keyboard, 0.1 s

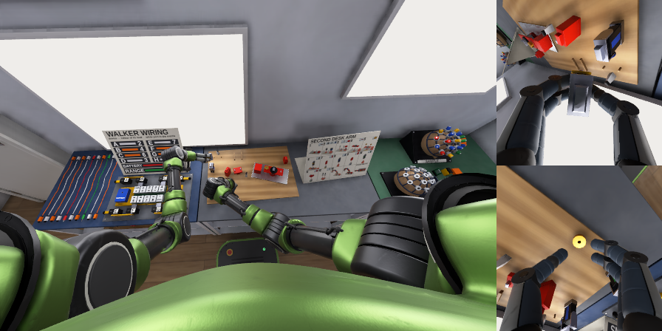R -107 911 322, 0 100 0, -69 0 -72, 34, tips 0 -26 145, 12 25 147, -12 25 147. L -239 825 516, 71 63 31, -70 56 45, 13, tips 0 15 145, 12 -15 146, -12 -15 146. Base. Camera 1703, 0 87 49, 100 0 0

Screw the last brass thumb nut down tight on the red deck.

R> d1 f5 L> x12
